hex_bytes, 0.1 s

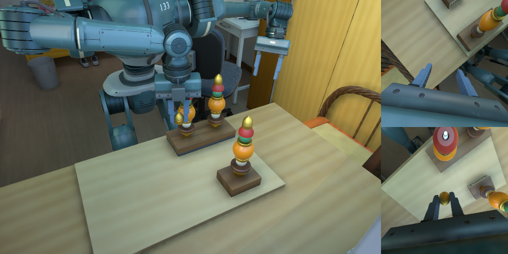R -31 422 579, 0 100 -1, 100 0 7, 25. L 265 435 854, -17 91 -38, -91 0 41, 60. Base. Camera 1404, 0 62 79, 100 0 0

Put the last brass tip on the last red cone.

8FB88476680980B6D7E0B800800800800800800740800800800
